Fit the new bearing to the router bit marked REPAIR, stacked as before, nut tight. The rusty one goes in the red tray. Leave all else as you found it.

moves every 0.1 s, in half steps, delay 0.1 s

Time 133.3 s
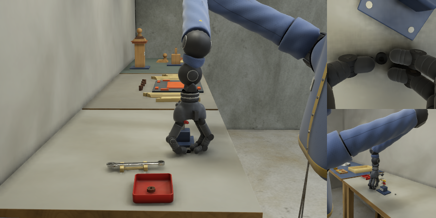C513 R517609554500600500592500538017t500480658i515520660m485519660e529468648

Rt500502500i500495500m500495500
Rt500503500i500495500m500495500
Rt500503500i500495500m500495500
Rt500499500i500500501m500495500
Rm500495500
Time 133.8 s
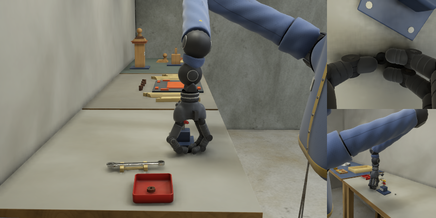C513 R517608554500600500592500538008t500483659i515515660m485512660e529468648

Ri500501500m500495500
Rt500502500i500499500m500501500
Rt500504499i500497499m500500499
hold
Rt500503499i500496499
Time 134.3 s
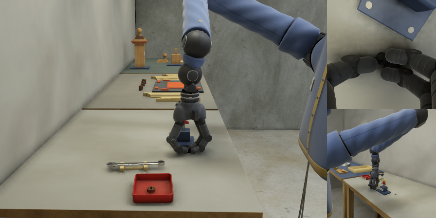C513 R517609554500600500592500538006t500483658i515515660m485509659e529468648

R501498497t500504498i500495498m500499499
R501488497
R503472501e514480507
R501448512500506500500e529466522
R498428526500512500500e543460539
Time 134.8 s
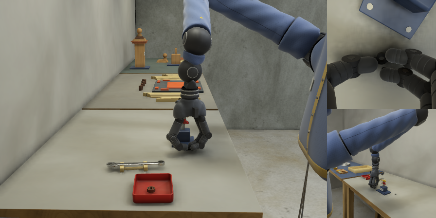C513 R517603555500600500593500537006t500483658i515515660m485508658e532464649

R495414539500518500500e553458554
R494406549500524500500e561456560
R494406549502524499500e563458559
R493412548502522499500e560464551
R494426542502520499500e552472542
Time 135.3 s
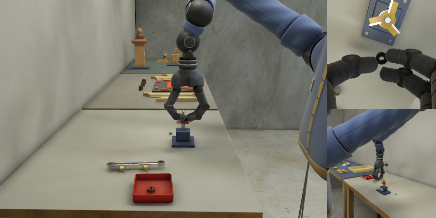C513 R515581567500600500598500520006t500483658i515515660m485508658e545454662

R494442535502516499500e540480536
R497468528502512499500e527492526
R498486523
R499498513500502500500
R501498502501502502500
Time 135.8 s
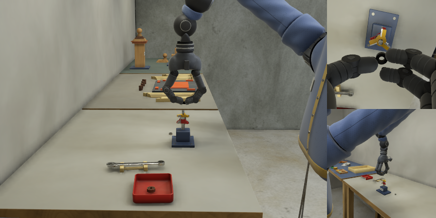C513 R514571576500600500600500509006t500483658i515515660m485508658e556449670

hold
R502498496
R500500500
R498514511
R498526518502500499500
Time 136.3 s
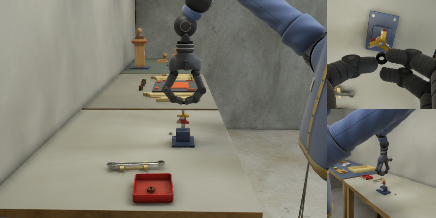C513 R514572576499600500600501508006t500483658i515515660m485508658e556449671

R500528514
R499518503500500500500
R501508497
hold
hold
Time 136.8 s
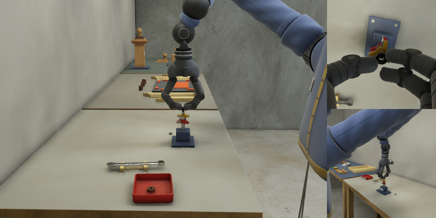C513 R513578579500600500600500508006t500483658i515515660m485508658e554453673

hold
R503504498
R503508498
R502506496
hold
hold
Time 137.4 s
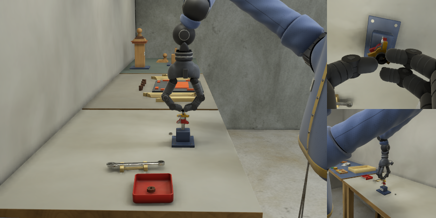C513 R513579579500600500600500508006t500483658i515515660m485508658e553454673

hold
hold
R502508499
R502518499
R501514497e493508500
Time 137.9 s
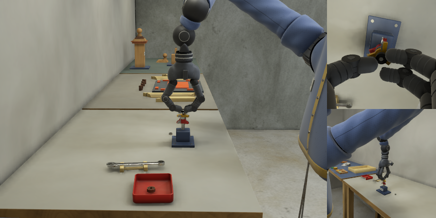C513 R513580579500600500600500508006t500483659i515515660m485508658e553454673

R501504497
hold
hold
Rt500501500i500497499
R502494499t500500501i500500501
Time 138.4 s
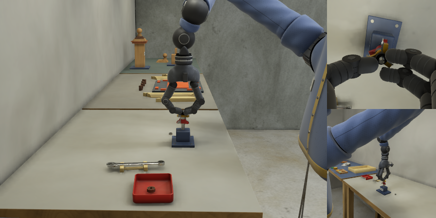C513 R513582579500600500600500508005t500484658i515514660m485508658e552455672

R502476499t500498500i500502500m500502500
R500458500500498500500t500497499i500503500m500503500
R496446515500488500500t500496499i500505499m500505500
R487452535500476500500t500495500i500505500m500510501e539480527
R478500558500456500500e526504536
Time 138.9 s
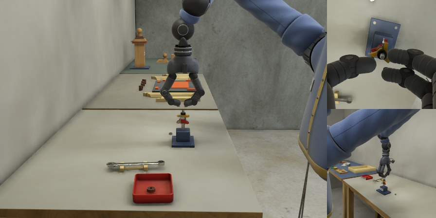C513 R512573582500600500599500514012t500480658i515518660m485512658e556452674

R474558570502440499500i500502500m500507501e503534541
R473592571500434500500e490552540
R475598564500434500500m500502501
R484588552501442502500
R489576541501454502500
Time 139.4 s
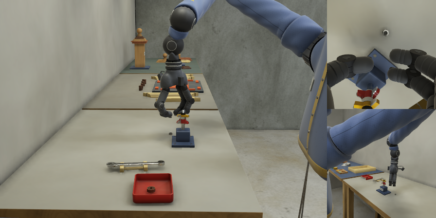C513 R505591600501600500577499564021t500477658i515521660m485520660e558459684

R494552523501472502500
R497534509501488502500e491520504
R501516502501496502500
R502504499
hold
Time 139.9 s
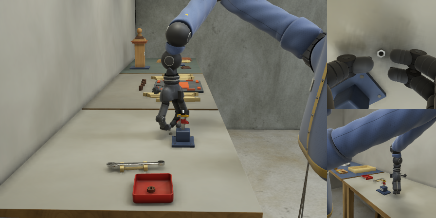C513 R504603605500600500563500577021t500477658i515521660m485521660e555466686

hold
R502508496500498500500
R502520496500494500500e487534513
R501524497e485544517
R502522499500498500500e488542518
R503510498e494528513
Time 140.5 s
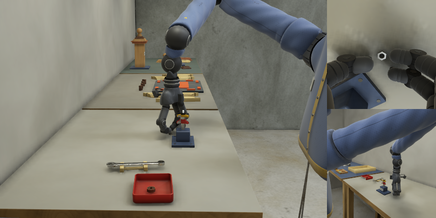C513 R504606605500600500561500579021t500477658i515521660m485521660e553471688

Re499512506
hold
hold
R501500497t500505500i500496500m500496500
Ri500495500m500495500
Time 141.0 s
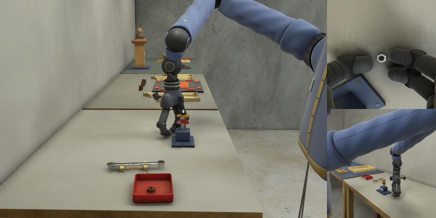C513 R504608605500600500561500579021t500477658i515521660m485521660e552474689

Rt500505500i500495500m500495500
Rt500503500i500495500m500495500
Rt500503500i500495500m500495500
Rt500503500i500495500m500495500
Rt500503500i500495500m500495500
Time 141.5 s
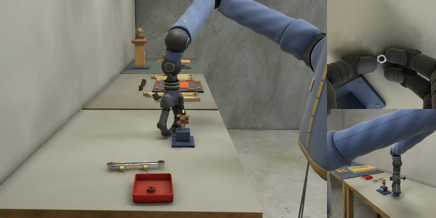C513 R504608604500600500561500579008t500483658i515514660m485514660e552474689

R502498499t500499500i500500499m500495500
Rt500500499i500498498m500500499
Rt500502498i500497498m500500499
Rm500500499
Rt500503499
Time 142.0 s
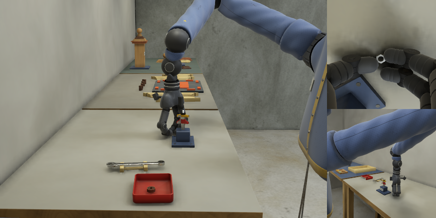C513 R504608605500600500561500579004t500484658i515512660m485510660e552474689

Rt500504499i500496499m500498499
hold
hold
Ri500495498
hold
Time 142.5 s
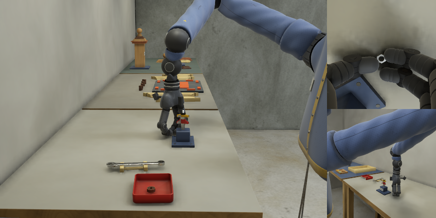C513 R504608605500600500561500579003t500485658i515513661m485508659e552474689

hold
R503482498500498500500
R502460496500492500500
R503428493500464500500
R505402489500432500500e537438495
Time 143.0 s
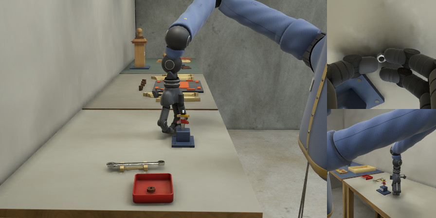C513 R504605605500600500559500581003t500485659i515513661m485508659e554472689

R507390488500414500500e543428488
R507390486500406500500e544432487
R514406474501402497500e534442482
R523422458501396497500e524446472
R533448442502400499500e510454465
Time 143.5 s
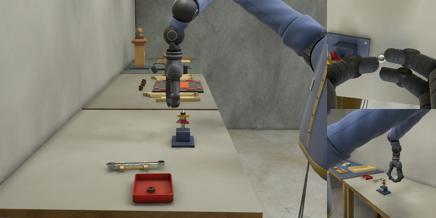C513 R506578601500600500485500599003t500485659i515513661m485508659e564454686

R543476431500412500500e495468463
R539494436499430498500e488480467
R528500452499452498500
R516500473499474498500
R508498487499490498500
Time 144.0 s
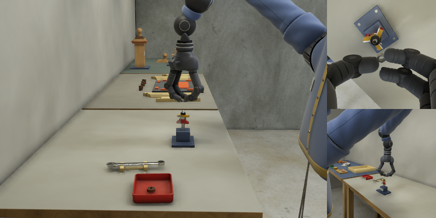C513 R515571586500600501422499563003t500485659i515513661m485508659e564445675

hold
R502498499500500500500
hold
hold
R496510486513500498500
